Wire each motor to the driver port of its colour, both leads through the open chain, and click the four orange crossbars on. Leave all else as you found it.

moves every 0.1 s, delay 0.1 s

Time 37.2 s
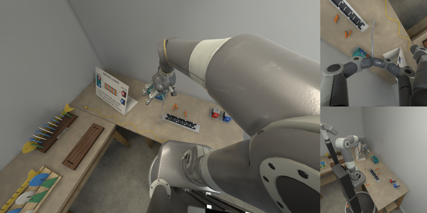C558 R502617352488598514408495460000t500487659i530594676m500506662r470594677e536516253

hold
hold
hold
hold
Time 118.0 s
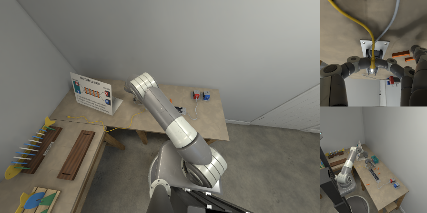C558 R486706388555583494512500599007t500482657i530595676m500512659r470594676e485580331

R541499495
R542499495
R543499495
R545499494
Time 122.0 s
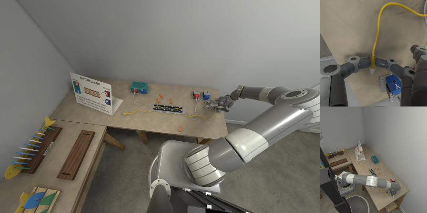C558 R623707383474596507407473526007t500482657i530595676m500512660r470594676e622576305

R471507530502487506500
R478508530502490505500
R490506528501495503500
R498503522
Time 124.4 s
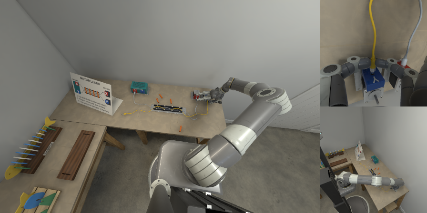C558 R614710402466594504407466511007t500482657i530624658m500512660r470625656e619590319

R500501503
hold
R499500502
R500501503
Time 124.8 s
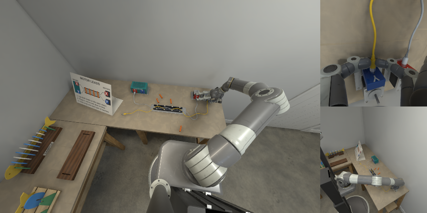C558 R614711403466594504407466511007t500482657i530624658m500512660r470625656e618591320

R500500504
R501499505
R502498508
R502498510
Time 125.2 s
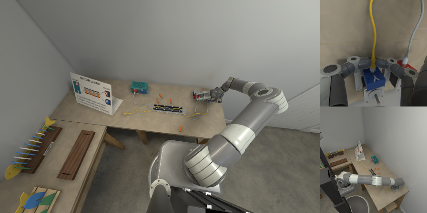C558 R614711404466594504407466512006t500484656i530624658m500513660r470625656e618592321

R502499512
R502499512
R502498511
R503497509
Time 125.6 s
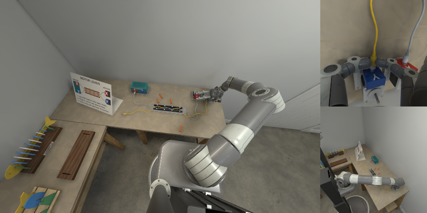C558 R614711406466594504407465512006t500484656i530624658m500513661r470625656e617594323

R503496506
R502497503
R501497500
R501497497
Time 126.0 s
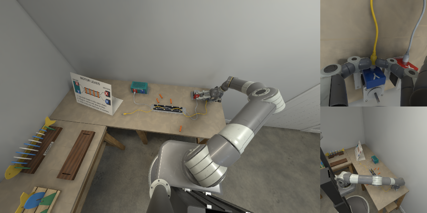C558 R614711405466594504407466511006t500484656i530624658m500513661r470625656e617593322

R501498497
hold
hold
hold
R499499493
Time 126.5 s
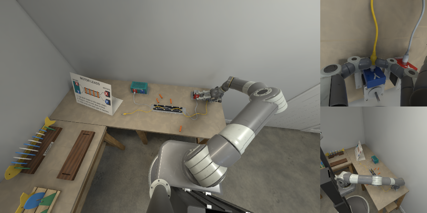C558 R615711405466594504407466511006t500484656i530624658m500513661r470625656e618592321

R498499488
R499499492
hold
R500500500
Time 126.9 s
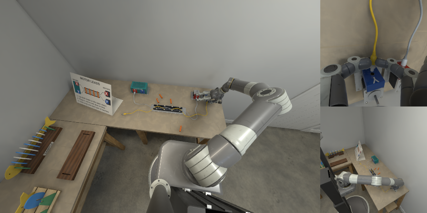C558 R614710401466594505407466511006t500484656i530624658m500513661r470625656e619590319

hold
hold
hold
R500500501498497503500
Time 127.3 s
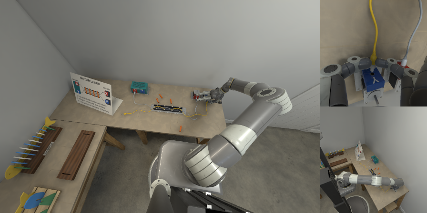C558 R614710401466594504407466511006t500484656i530624658m500513661r470625656e619590319

R500500501495494505500
R500501502494494505500
R499501502495495505500
R499500500497497503500
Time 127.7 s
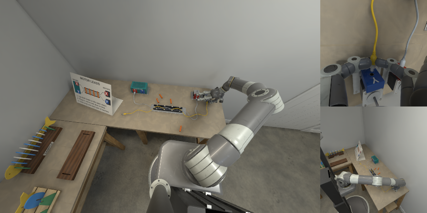C558 R614711401460591496409460507006t500484656i530624658m500513661r470625656e616598324

hold
hold
hold
R501501504
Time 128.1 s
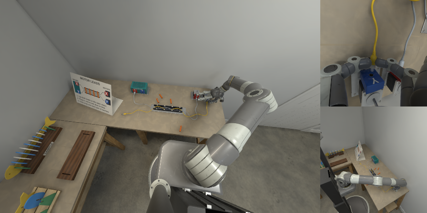C558 R614711401458591493409459506006t500484656i530624658m500513661r470625656e616598325

R502501507499499499500
R501501507
R500500506500500500500
R501500504
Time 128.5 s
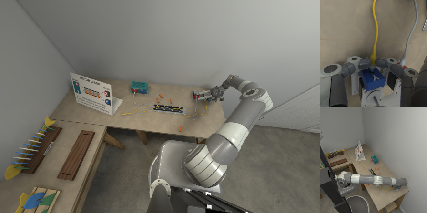C558 R614711404459591492409459506006t500484656i530624658m500513661r470625656e614601328

R500501503
R499501503
R500501503
R500502503
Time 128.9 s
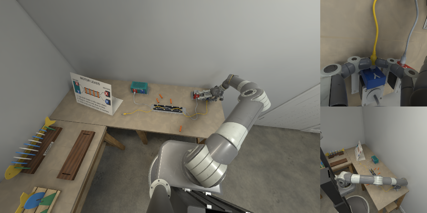C558 R614711406459591492409459506006t500484656i530624658m500513661r470625656e613602329

R500501503
R501500504
R501499506
R502499507
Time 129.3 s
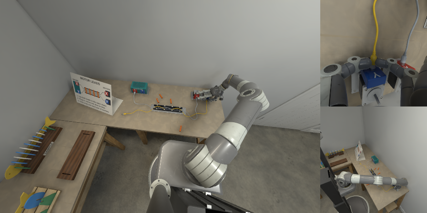C558 R615711407459591492409459506006t500484656i530624658m500513661r470625656e613603330

R502499509
R502499511
R501500510
R501500509
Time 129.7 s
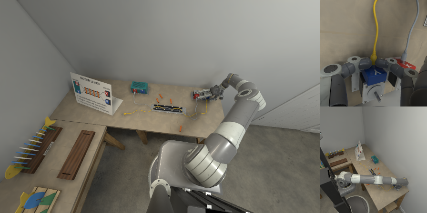C558 R615711408459591492409459506006t500484656i530624658m500513661r470625656e611605331

hold
R501500506
R500500504
R500500501
